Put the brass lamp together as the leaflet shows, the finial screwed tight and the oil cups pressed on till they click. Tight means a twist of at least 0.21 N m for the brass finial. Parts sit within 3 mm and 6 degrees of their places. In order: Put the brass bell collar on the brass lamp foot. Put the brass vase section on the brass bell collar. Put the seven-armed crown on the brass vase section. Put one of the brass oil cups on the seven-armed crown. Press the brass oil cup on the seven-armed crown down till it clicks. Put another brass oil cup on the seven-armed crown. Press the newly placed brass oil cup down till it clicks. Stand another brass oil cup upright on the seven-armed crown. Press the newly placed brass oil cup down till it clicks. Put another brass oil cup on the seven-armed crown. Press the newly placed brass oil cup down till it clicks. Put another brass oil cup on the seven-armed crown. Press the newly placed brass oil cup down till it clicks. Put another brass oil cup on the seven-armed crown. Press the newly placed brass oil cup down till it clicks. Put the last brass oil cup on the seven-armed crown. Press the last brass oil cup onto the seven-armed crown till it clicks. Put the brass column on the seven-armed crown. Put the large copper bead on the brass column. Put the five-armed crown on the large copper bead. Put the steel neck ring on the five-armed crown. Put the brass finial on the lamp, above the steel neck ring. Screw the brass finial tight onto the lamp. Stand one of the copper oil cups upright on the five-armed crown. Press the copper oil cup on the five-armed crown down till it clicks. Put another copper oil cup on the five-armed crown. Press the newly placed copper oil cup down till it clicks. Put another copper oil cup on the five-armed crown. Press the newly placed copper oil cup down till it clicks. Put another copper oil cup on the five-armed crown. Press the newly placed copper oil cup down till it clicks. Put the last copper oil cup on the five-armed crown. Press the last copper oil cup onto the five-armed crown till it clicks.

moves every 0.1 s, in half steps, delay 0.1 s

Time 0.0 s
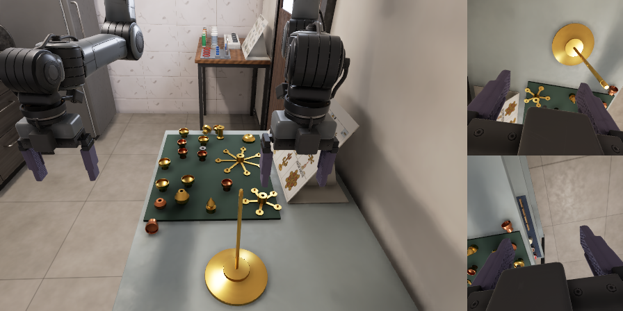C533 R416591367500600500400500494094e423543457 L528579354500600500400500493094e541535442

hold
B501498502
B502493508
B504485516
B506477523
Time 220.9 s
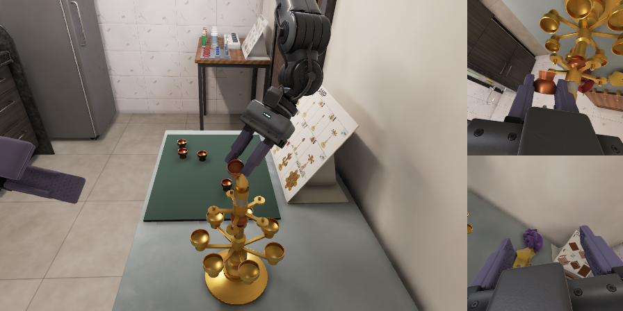C533 R460539301598517491508421439094e322529338 L504580364443569456572517433031e516477444

L536492475472518509500
L533498478472518511500
L526500483475516510500
L515500487479512508500
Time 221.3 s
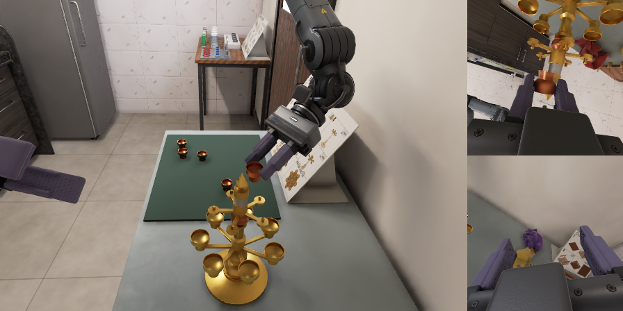C533 R460539301598517491508421439094e322529338 L512578359431554452560506420031e514483433

L508504493485508504500
L504506497492504503500
L500502500497502501500
hold
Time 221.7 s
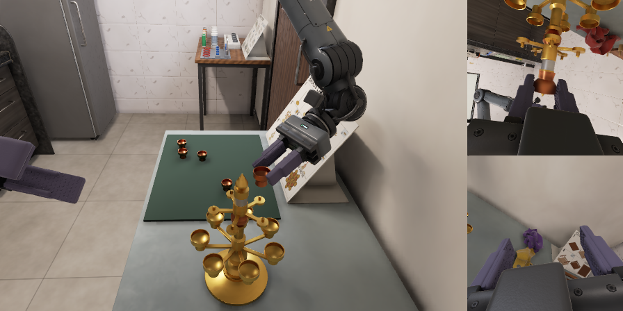C533 R460538301598517491508421439094e322529338 L514579358427547451556500417031e513487430

hold
hold
L500520500
L503538499
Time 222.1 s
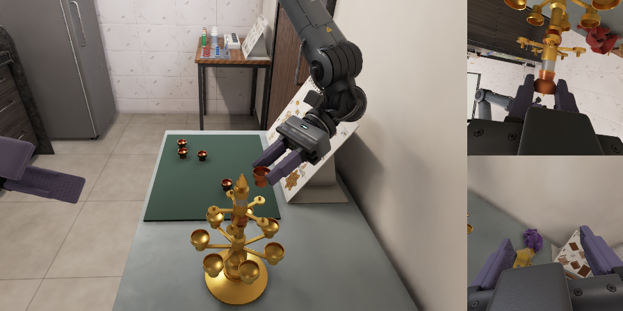C533 R460538301598517491508421439094e322529338 L514579358427547451555500417031e513488429

L500540500
L500536500
L502526501
L500518500
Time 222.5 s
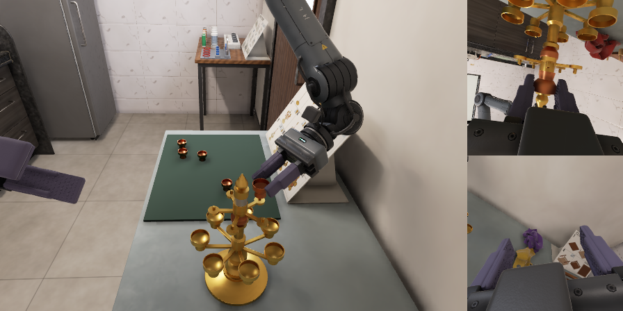C533 R460539301598517491508421439094e322529338 L514588358426547451555500417031e509495424

hold
hold
hold
L500500500500500500510
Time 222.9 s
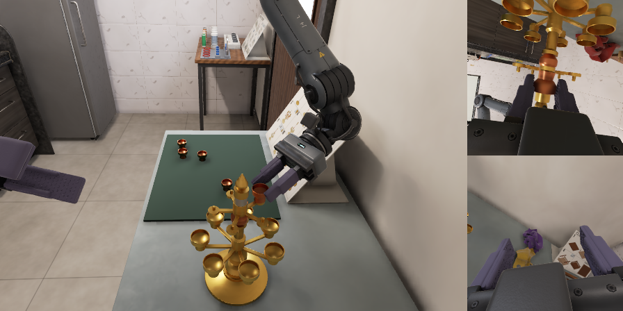C533 R460539301598517491508421439094e322529338 L514589358426547451555500417031e508496423

hold
hold
hold
L510490507501500498500
L527472517504500495500
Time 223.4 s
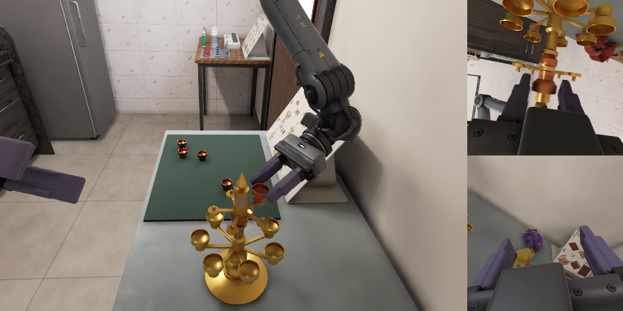C533 R460539301598517491508421439094e322529338 L514589358426547451555500417041e509495424

L530468516509500486500
L511484505516500476500
L495498497521500470500
L491500496522500468500
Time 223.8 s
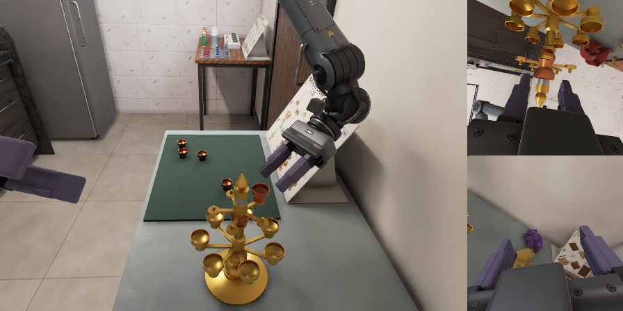C533 R460539301598517491508421439094e322529338 L517585360436564457555500417041e515482428

L495500497522500468500
L495500497521500470500
L494498495521500470500
L495498496522500468500
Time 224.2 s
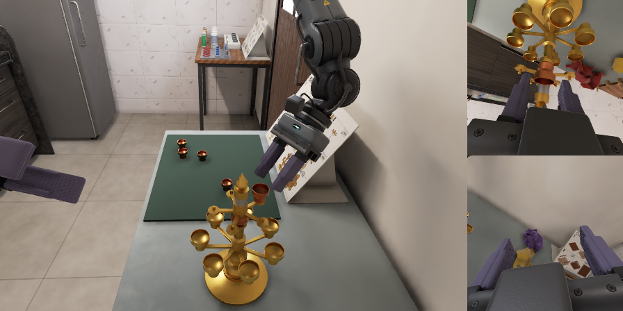C533 R460539301598517491508421439094e322529338 L516585360451581467556500417041e517471428

L495498496522500468500e501470485
L495496497521500470500e501484485
L495496497521500470500e499488479
L497496496522500468500
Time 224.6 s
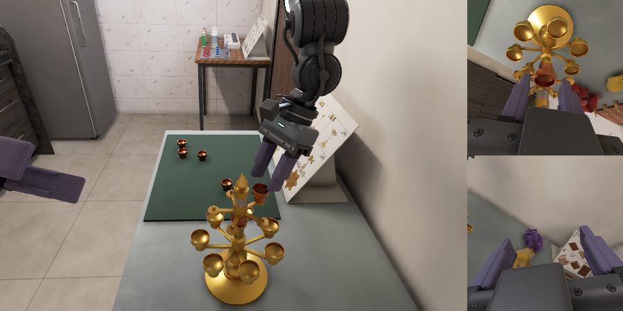C533 R460539301598517491508421439094e322528338 L515584359472594481556500417041e517466424

L495496496522502468500
L495494496521500470500e492492452
L497502496516500476500e492510465
L498518499511500485500e493530483
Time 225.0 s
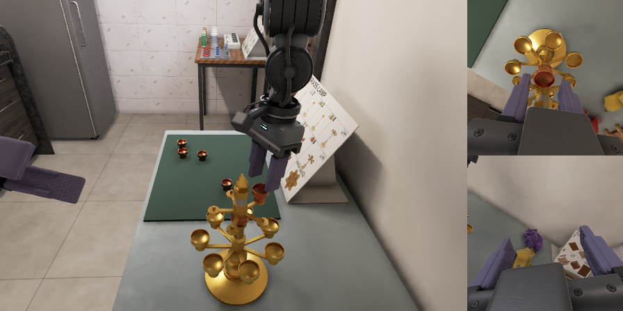C533 R460538301598517491508421439094e322528338 L514583358495600497556500417041e515464415

L499520502e496536494
L497508501e499520506
Le500508509
hold
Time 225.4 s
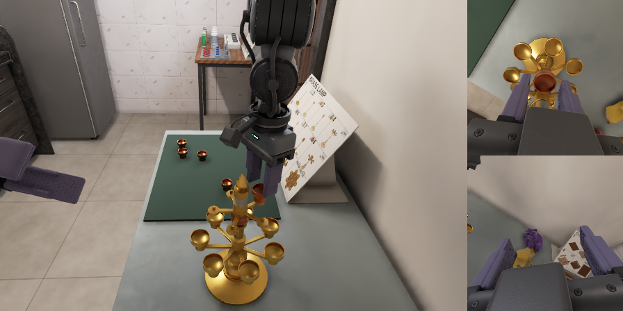C533 R460538301598517491508421439094e322528338 L514586358500600500556500417041e515469416

hold
L500500500
L500500500500500500476
hold
hold
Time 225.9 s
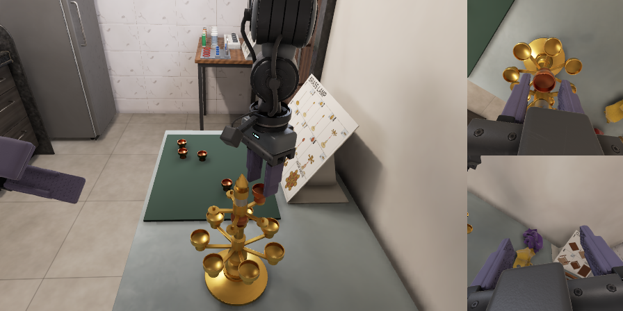C533 R460539301598517491508421439094e322528338 L514586358500600500556500417040e515470416

hold
hold
hold
L500506500
L500516500
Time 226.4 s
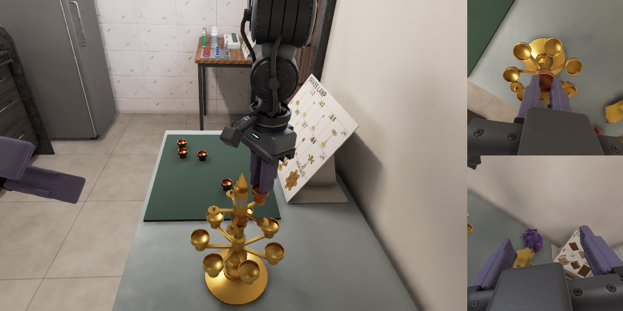C533 R460538301598517491508421439094e322528338 L514586358500600500556500417017e515470416

L500522500
L500520500
L500522500
hold
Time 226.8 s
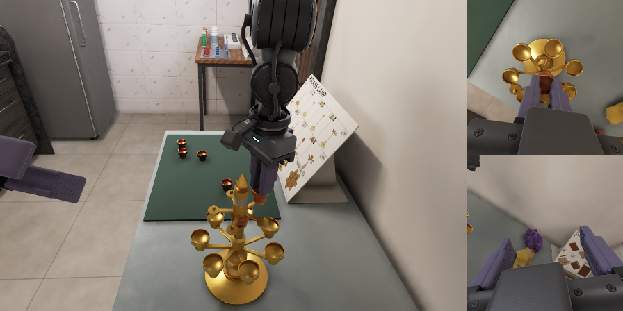C533 R460539301598517491508421439094e322528338 L514587358499600500556501417017e515471415

hold
L500506500
L498490504499500497535
L492482521499498497500
L488482543500496500500
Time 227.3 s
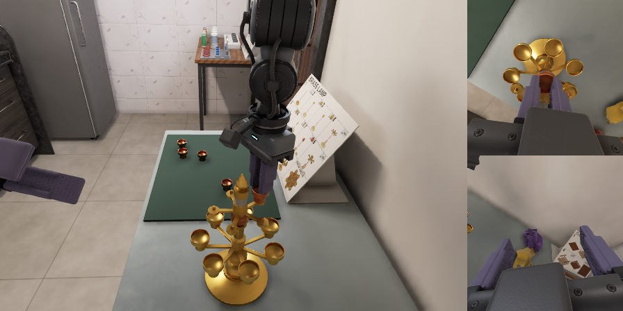C533 R460538301598517491508421439094e322528338 L514585360500600500556500417021e515469418

L481492568500494500500
L475500585500494500500
L471514593500494500500e505508587
L472528591500492500500e498528588
